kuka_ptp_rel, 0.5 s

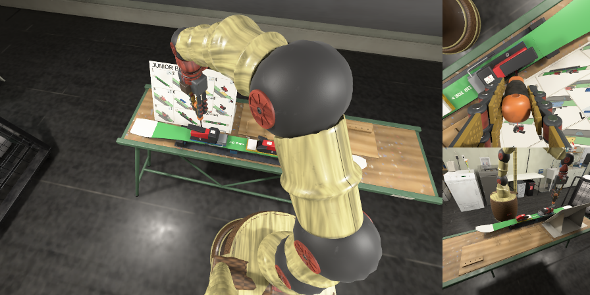R joints -37 13 24 82 -1 61 -109, 518 363 250, 0 -1 -100, 55 83 -1, 31. Torso joints 254. Base. Camera 40 205 867, 46 6 -89, 14 -99 0

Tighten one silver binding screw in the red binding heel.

PTP_REL {A1 0.07, A2 0.54, A3 0.11, A4 -0.33, A5 0.10, A6 0.06, A7 24.06}
GRIP(21.7)
